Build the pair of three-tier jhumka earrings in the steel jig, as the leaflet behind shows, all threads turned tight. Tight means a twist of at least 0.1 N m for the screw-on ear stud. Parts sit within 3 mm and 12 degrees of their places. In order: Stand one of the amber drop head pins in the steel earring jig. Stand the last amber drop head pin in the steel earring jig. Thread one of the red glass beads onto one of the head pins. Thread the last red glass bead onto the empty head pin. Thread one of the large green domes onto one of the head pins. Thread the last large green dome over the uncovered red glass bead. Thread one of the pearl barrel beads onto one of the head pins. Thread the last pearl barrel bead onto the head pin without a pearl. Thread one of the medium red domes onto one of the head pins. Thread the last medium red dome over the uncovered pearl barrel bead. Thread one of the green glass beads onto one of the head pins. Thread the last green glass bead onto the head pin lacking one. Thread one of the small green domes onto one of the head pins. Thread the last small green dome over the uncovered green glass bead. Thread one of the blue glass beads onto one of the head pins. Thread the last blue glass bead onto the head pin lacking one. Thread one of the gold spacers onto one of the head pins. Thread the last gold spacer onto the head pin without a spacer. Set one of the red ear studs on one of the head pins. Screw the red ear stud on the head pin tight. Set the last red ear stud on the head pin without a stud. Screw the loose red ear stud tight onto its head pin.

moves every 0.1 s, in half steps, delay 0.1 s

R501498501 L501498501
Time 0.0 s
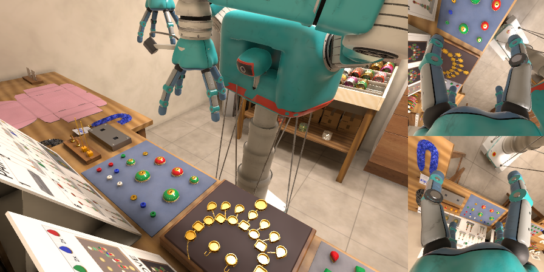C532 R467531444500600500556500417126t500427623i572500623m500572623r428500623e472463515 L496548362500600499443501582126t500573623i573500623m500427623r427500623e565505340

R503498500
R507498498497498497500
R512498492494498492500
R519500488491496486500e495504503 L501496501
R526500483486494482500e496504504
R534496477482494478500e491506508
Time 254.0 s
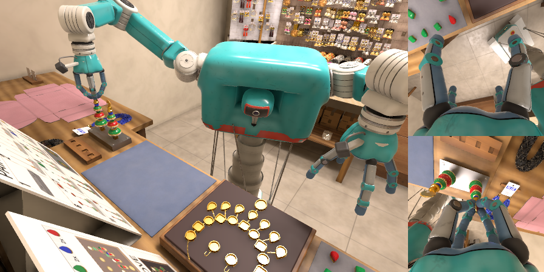C532 R414572422500600500460500592006t500491623i509500623m500510623r492500623e422519495 L575577337501600500403501524126t500573623i573500623m500427623r427500623e641544361

R501498501500494500500t500498500i502500500m500502500r498500500
R500498503500490500500t500497500i503500500m500503500r497500500
R499498501500480500500t500496500i504500500m500504500r496500500
R500498500500448500500t500490500i511500500m500510500r488500500
R501498501500416500500i509500500m500508500r490500500
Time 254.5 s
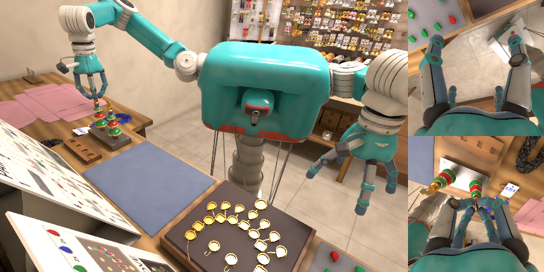C532 R414572422500600500453500588013t500487623i513500623m500514623r488500623e422519495 L575577337501600500403501524126t500573623i573500623m500427623r427500623e641544361

R500496503500400503500
R500496503500398503500m500502500
R500498500500396500500
R500500500500396500500
R500498503500396500500
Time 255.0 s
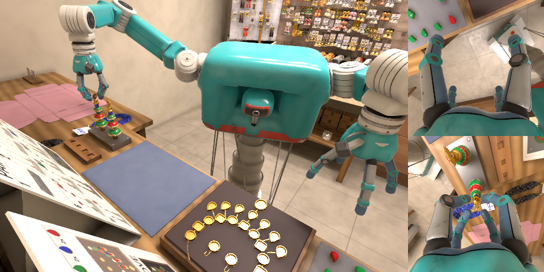C532 R414572422500600500402500519029t500479623i521500623m500522623r478500623e421522495 L575577337501600500403501524126t500573623i573500623m500427623r427500623e641544361

R500496503501396501500
R501496501501396501500
R500498500500398500500
R500498503500396500500
R500498503499396501500
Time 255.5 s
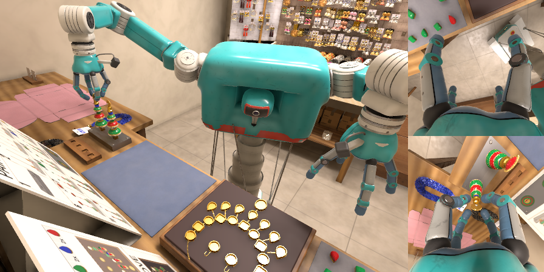C532 R414572422500600500429500430030t500479623i522500623m500522623r478500623e420523495 L575577337501600500403501524126t500573623i573500623m500427623r427500623e641544361

R501498501499396501500
R500498500501396501500
R500498500501396501500
R501498501500396500500
R500496503499396501500
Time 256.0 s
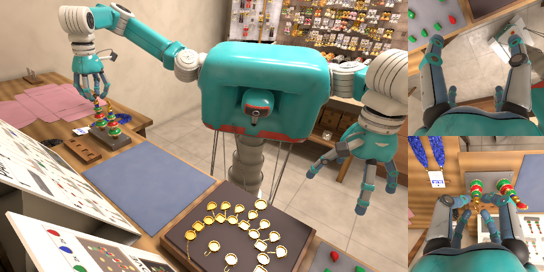C532 R414572422500600500518500402030t500479623i522500623m500522623r478500623e419525494 L575577337501600500403501524126t500573623i573500623m500427623r427500623e641544361

R500496503499398501500
R501498501501398501500
R501498501501396501500
R500498500500396500500
R499496501499396501500
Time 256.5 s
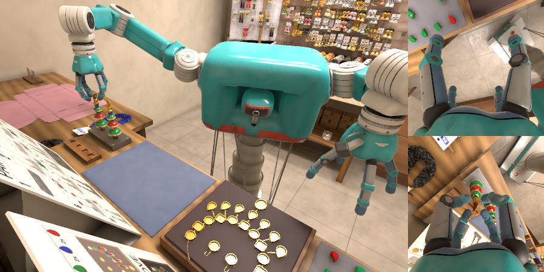C532 R415572422500600500591500459030t500479623i522500623m500522623r478500623e419525495 L575577337501600500403501524126t500573623i573500623m500427623r427500623e641544361

R500498503499396501500
R500498503501404501500
R501498501501440501500e494508497
R500498500500478500500
hold
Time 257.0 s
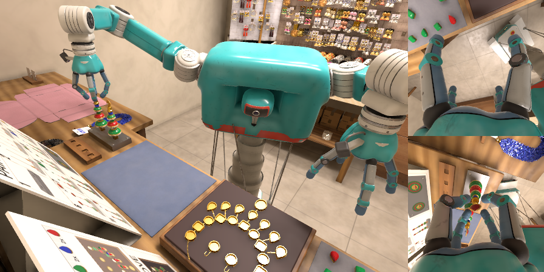C532 R414572422500600500592500540030t500479623i522500623m500522623r478500623e418527494 L575577337501600500403501524126t500573623i573500623m500427623r427500623e641544361

hold
R501496501500498500500t500504500i496500500m500496500r505500500
R501496501499494501500t500505500m500495500
R501498501499494501500t500505500i495500500m500495500r506500500
R500498503t500505500i495500500m500495500r506500500
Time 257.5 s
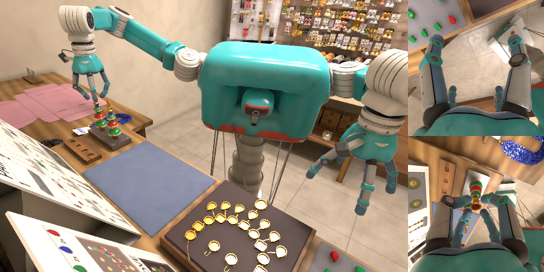C532 R414572422500600500590500544024t500481623i519500623m500519623r481500624e418527494 L575577337501600500403501524126t500573623i573500623m500427623r427500623e641544361

R499498501500502500500t500505500i495500500m500495500r506500500
R500498500500508500500t500505500i495500500m500495500r506500500
R501496501500512500500t500505500i495500500m500495500r506500500
R500496503500520500500t500505500i495500500m500494500r506500500
R500498503499552499500t500505500i495500500m500494500r503500499
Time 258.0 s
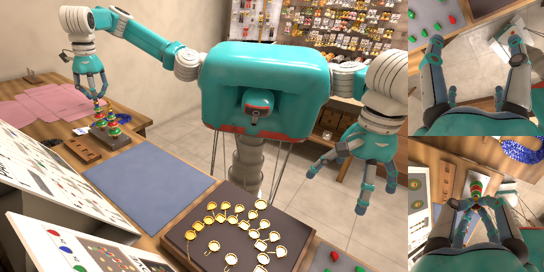C532 R414572422499600500592501540011t500489623i513500623m500513623r488500624e418527494 L575577337501600500403501524126t500573623i573500623m500427623r427500623e641544361

R501498501499584499500t500500499i499500500m500494500r501500499
R501498501501600499500t500504497i493500496m500494496r509500495
R500498500501604499500t500510494i486500491m500487491r517500491
R499498501499604499500t500515492i479500487m500481487r523500487
R500496503499604499500m500481487
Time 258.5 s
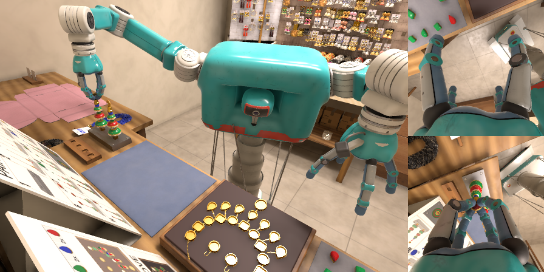C532 R414572422500600500595500468006t500490623i511500623m500509623r490500624e418526494 L575577337501600500403501524126t500573623i573500623m500427623r427500623e641544361

R500496503500604500500t500514492r521500487
R500496500500604500500e499502499
R501496501500604500500
R501496501499604499500
R501496501499604499500
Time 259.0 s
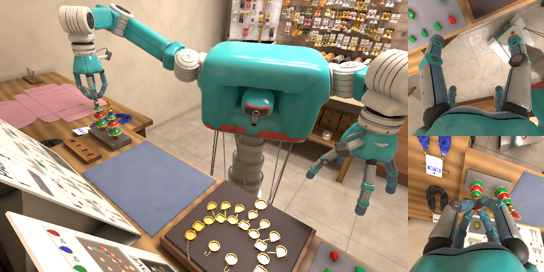C532 R414572422499600500528500404004t500491623i511500623m500509623r491500624e419525495 L575577337501600500403501524126t500573623i573500623m500427623r427500623e641544361

R500496503499604499500
R500496503499604499500
R501498501500604497500
R500498500501604499500
R500496500500604500500e499500499
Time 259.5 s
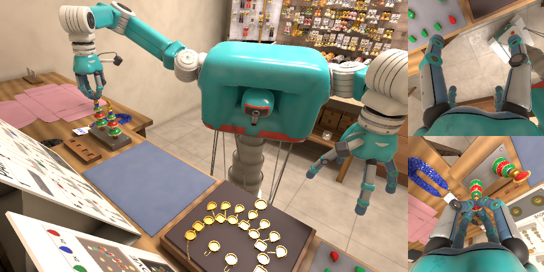C532 R414572422500600500436500423004t500491623i511500623m500509623r491500624e420523495 L575577337501600500403501524126t500573623i573500623m500427623r427500623e641544361

R501496501499602499500
R501496501499602499500
R500498503500604500500
R500498500500604500500
R501496501499604499500
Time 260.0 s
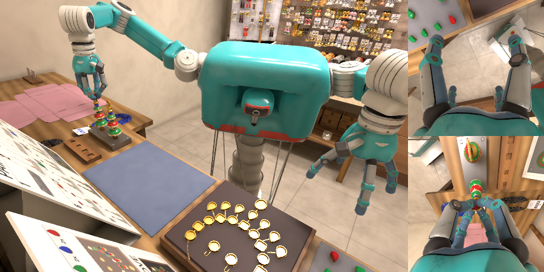C532 R414572422500600500400500509004t500491623i511500623m500509623r491500624e420522495 L575577337501600500403501524126t500573623i573500623m500427623r427500623e641544361

R500496503499604499500
R500496503500604500500
R500498500500598500500e503496500
R500498500500560500500
R499496501500522500500
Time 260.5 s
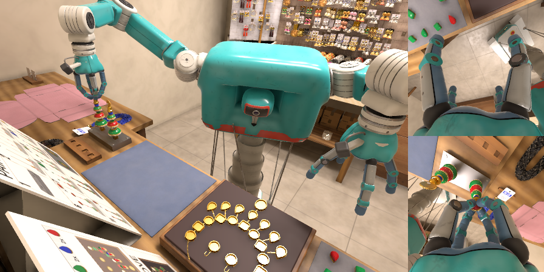C532 R415572422500600500450500587004t500491623i511500623m500509623r491500624e422520495 L575577337501600500403501524126t500573623i573500623m500427623r427500623e641544361

hold
R501498501
hold
hold
R500496503499504501500t500510494i485499492m500486492r516499491
R500498503500506500500t500504498i495500497m500495497r506500497
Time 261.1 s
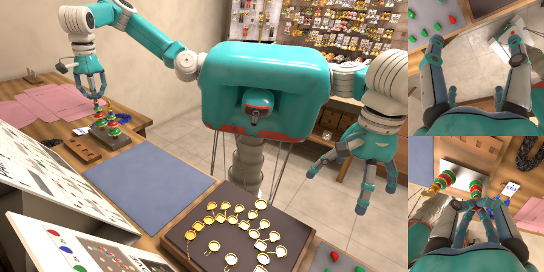C532 R415572422500600500459500591004t500491623i511500623m500509623r491500624e422520494 L575577337501600500403501524126t500573623i573500623m500427623r427500623e641544361

R500498503500502500500t500499500i501500500m500501500r499500500
R500498500500494500500t500498500i502500500m500502500r498500500
R500498500500490500500t500497500i503500500m500503500r497500500
R501498501500480500500t500496499i504500499m500504499r496500499
R500498503500448500500t500489500i510500500m500510500r487500499
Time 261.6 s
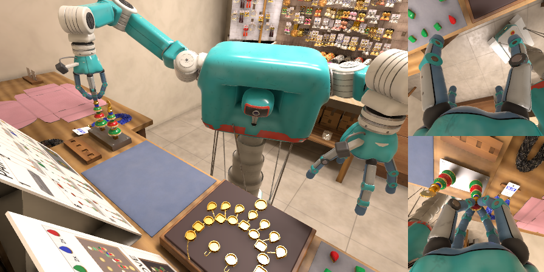C532 R414572422500600500457500590010t500488623i513500623m500511623r489500624e422520495 L575577337501600500403501524126t500573623i573500623m500427623r427500623e641544361

R500498503500416500500t500491500i508500500r490500499
R500498500499400501500
R500496500499396501500i502500500
R501496501501398501500m500502500r499500500
R500498503501396501500
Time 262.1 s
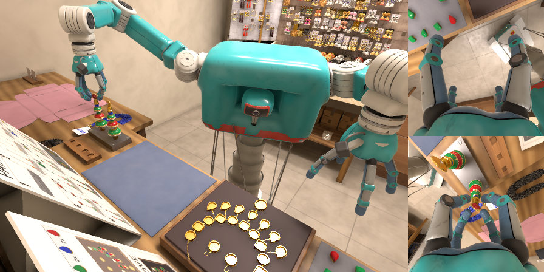C532 R414572422500600499408500538029t500479623i522500623m500521623r478500623e421521495 L575577337501600500403501524126t500573623i573500623m500427623r427500623e641544361

R500498503500396500500
R501498501500396500500
R501498501500396500500
R499498501501396501500
R499496501499396501500
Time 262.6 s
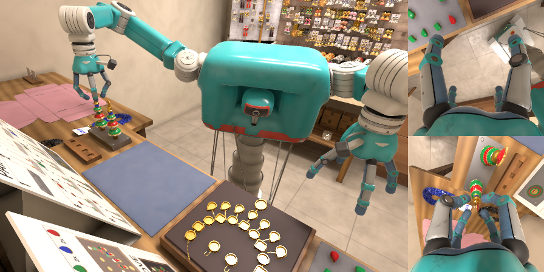C532 R415572422500600500416500445030t500478623i522500623m500522623r478500623e420523495 L575577337501600500403501524126t500573623i573500623m500427623r427500623e641544361

R501498501500396500500
R501498501501396501500
R500498500500396503500
R501498501500398500500
R500496503500398500500
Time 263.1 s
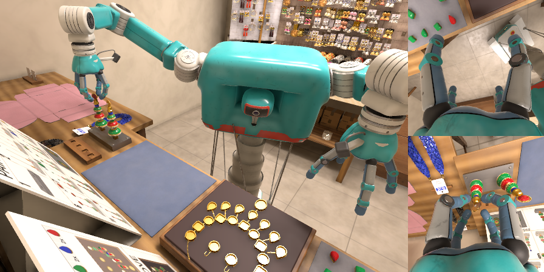C532 R414572422500600500498500400030t500478623i522500623m500522623r478500623e419524495 L575577337501600500403501524126t500573623i573500623m500427623r427500623e641544361

R500498503500396500500
R501498501499396501500
R501498501500396503500
R499496501500396503500
R499496501500396500500e494510497
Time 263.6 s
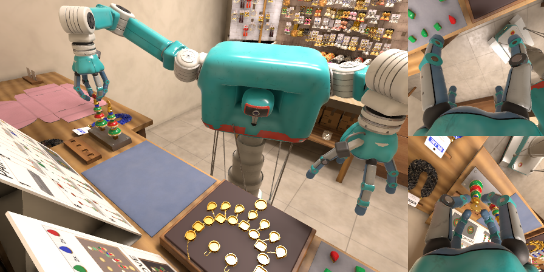C532 R415572422500600500581500442030t500478623i522500623m500522623r478500623e419525495 L575577337501600500403501524126t500573623i573500623m500427623r427500623e641544361

R500498500500398500500
R501498501501396501500
R501498501501402501500
R501498501500440500500
R500498503500478500500
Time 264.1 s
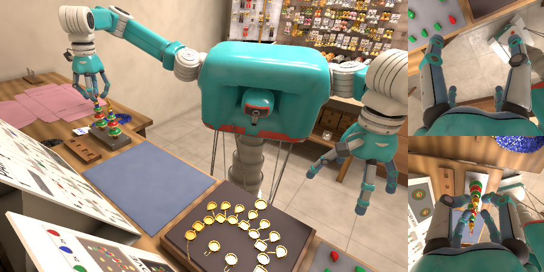C532 R415572422500600500594500533030t500478623i522500623m500522623r478500623e418527494 L575577337501600500403501524126t500573623i573500623m500427623r427500623e641544361

hold
hold
R500496500499498501500t500504500i496500500m500496500r504500500
R500498500499494501500t500505500i495500500m500495500
R501498501499494499500t500505500m500495500r504500500
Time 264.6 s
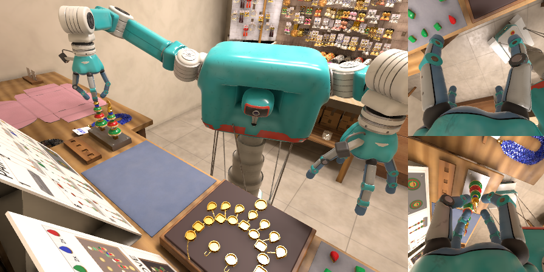C532 R414572422500600500590500543029t500479623i521500623m500521623r478500623e418527494 L575577337501600500403501524126t500573623i573500623m500427623r427500623e641544361

Rt500505500i495500500m500495500r505500500
R499496501500504500500t500505500i495500500m500495500r505500500
R499496501500510500500t500505500i495500500m500495500r505500500
R501498501500512500500t500505500i495500500m500495500r505500500
R501498501500520500500t500505500i495500500m500494500r505500500
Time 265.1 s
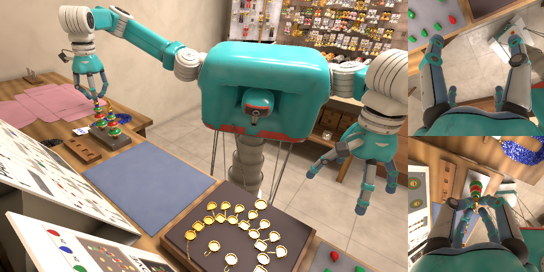C532 R414572422500600500591500542014t500487623i514500623m500514623r485500623e418527495 L575577337501600500403501524126t500573623i573500623m500427623r427500623e641544361

R501498501500550500500t500502500i495500500m500496500r505500500
R501498501500584500500t500500499i494500500m500499499r505500500
R500498503500602500500i494500500r501500500
R499498501499604499500t500508497i493500496m500489495r508500496
R499498501499604499500t500517491i482500487m500477487r519500487
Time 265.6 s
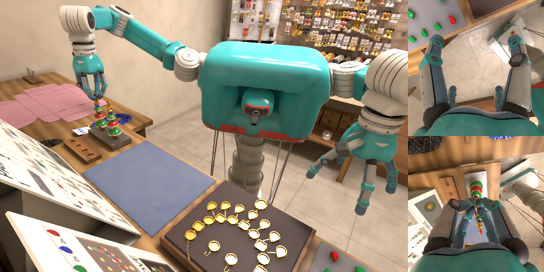C532 R415572422499600500599501487011t500488624i509500625m500513624r489500624e418526495 L575577337501600500403501524126t500573623i573500623m500427623r427500623e641544361

R501498501500604497500t500523486i473500477m500468478r529500478
R501498501501604499500t500523484i471500476m500467475r530500476
R500496500500606500500i472500477m500468476e499502499
R499496501500604500500
R500496503499604499500
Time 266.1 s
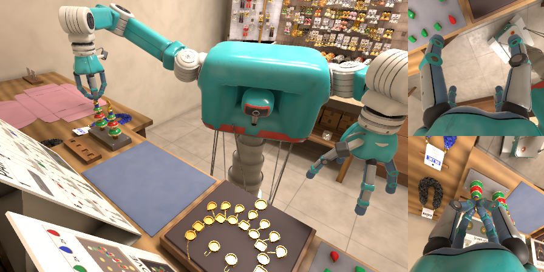C532 R414572422500600500545500411006t500491623i507500623m500510623r491500623e419525494 L575577337501600500403501524126t500573623i573500623m500427623r427500623e641544361

R501496501499606499500
R501496501500604500500
R500496500500604500500
R499496501500604500500
R500496503499606499500
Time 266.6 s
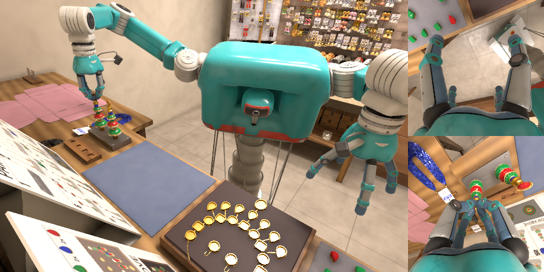C532 R414572422500600500452500412006t500491623i507500623m500510623r491500623e419524495 L575577337501600500403501524126t500573623i573500623m500427623r427500623e641544361

R500496503499606499500e501500501
R501496501500604500500
R501496501500600500500
R500496503500582500500
R500496503499558499500
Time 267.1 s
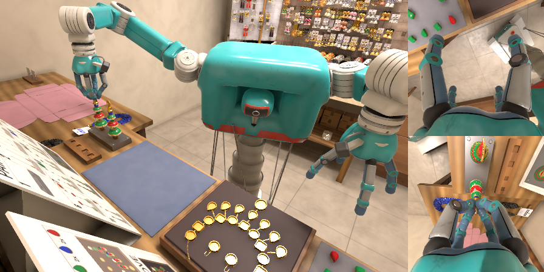C532 R414572422500600500401500489006t500491623i507500623m500511623r491500623e420523495 L575577337501600500403501524126t500573623i573500623m500427623r427500623e641544361

R500496503499538499500
R501496501500524500500
R501496501500514500500
R500496503500508500500
R500496503500506500500
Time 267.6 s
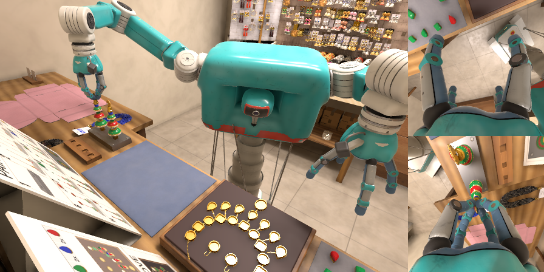C532 R415572422500600500403500523006t500491623i507500623m500511624r491500623e420522495 L575577337501600500403501524126t500573623i573500623m500427623r427500623e641544361

hold
hold
hold
hold
R500496503500492500500t500519488i476500481m499472480r526500481
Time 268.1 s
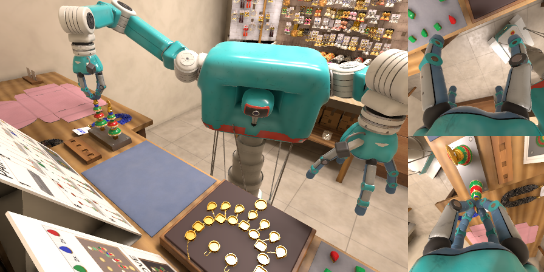C532 R414572422500600500403500525006t500491623i507500623m500511624r491500623e421522495 L575577337501600500403501524126t500573623i573500623m500427623r427500623e641544361

R500496503500484500500t500508495i489500493m500487493r512500493
R501496501500482500500t500499500i501500500m500501500r499500500
R501496501500482500500t500498500i502500500m500502500r498500500
R500498500500486500500t500497500i503500500m500503500r497500500
R499498501t500497499i503500499m500503499r497500499
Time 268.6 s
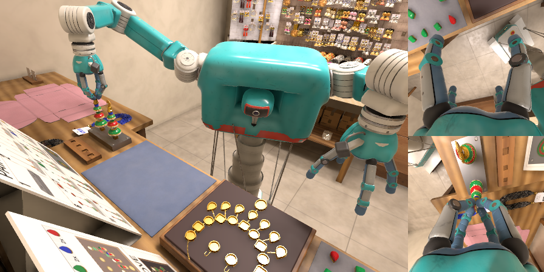C532 R415572422500600500401500512010t500489624i509500623m500513624r489500623e420522495 L575577337501600500403501524126t500573623i573500623m500427623r427500623e641544361

Rt500490500i511500500m500510500r490500500
Rt500490500i512500500m500510499r489500500
Rm500508500r492500500
Rm500503500r496500500
hold
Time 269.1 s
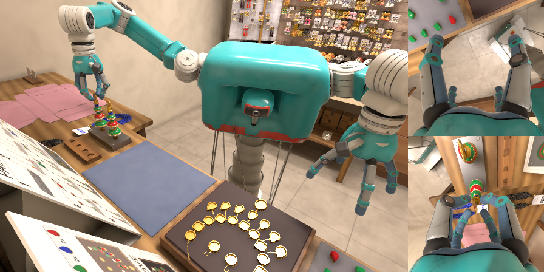C532 R414572422500600500400500509030t500478623i520500623m500522623r479500623e420522495 L575577337501600500403501524126t500573623i573500623m500427623r427500623e641544361

hold
hold
R501496501t500496500i504500500m500504500r495500500
R501490501t500491500i509500500m500509500r490500500
R501472501r491500500
R504452504
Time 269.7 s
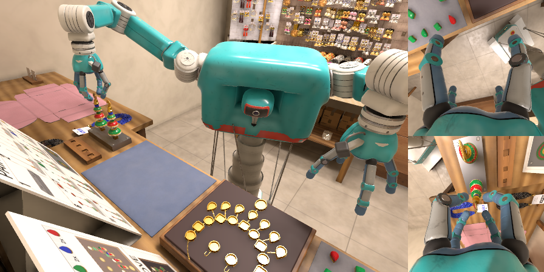C532 R414571422500600500400500509042t500472623i527500623m500527623r472500623e420522495 L575577337501600500403501524126t500573623i573500623m500427623r427500623e641544361

R526438515500502500500
R553434531
R584446550
R600464559e540478552
R586478550e531486544
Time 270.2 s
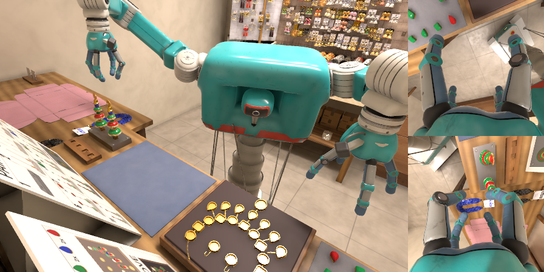C532 R428557430500600500400500510050t500469623i531500623m500532623r468500623e424519499 L575577337501600500403501524126t500573623i573500623m500427623r427500623e641544361

R556486534e520494526
R528494517
hold
hold
hold
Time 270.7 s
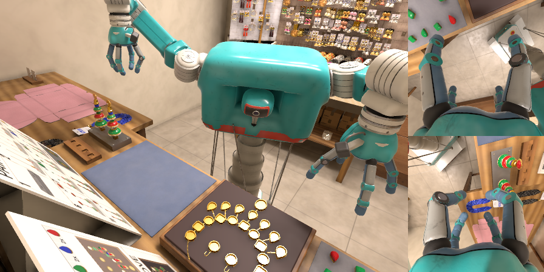C532 R439554436500600500400500510050t500469623i531500623m500532623r468500623e429517506 L575577337501600500403501524126t500573623i573500623m500427623r427500623e641544361

hold
hold
hold
hold
hold
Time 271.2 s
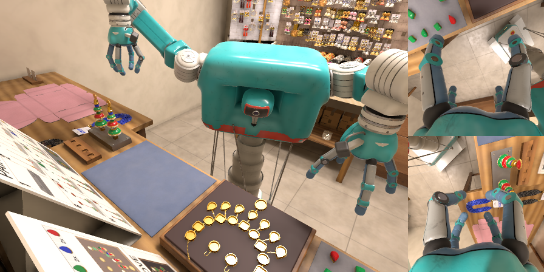C532 R439554436500600500400500510050t500469623i531500623m500532623r468500623e429517506 L575577337501600500403501524126t500573623i573500623m500427623r427500623e641544361

hold
hold
hold
hold
hold
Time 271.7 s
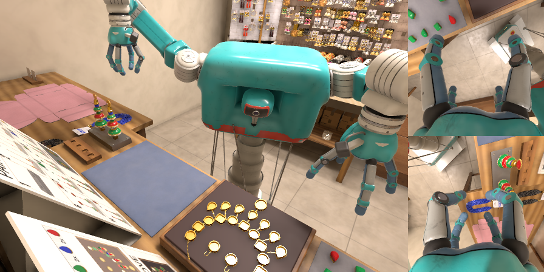C532 R439554436500600500400500510050t500469623i531500623m500532623r468500623e429517506 L575577337501600500403501524126t500573623i573500623m500427623r427500623e641544361

done
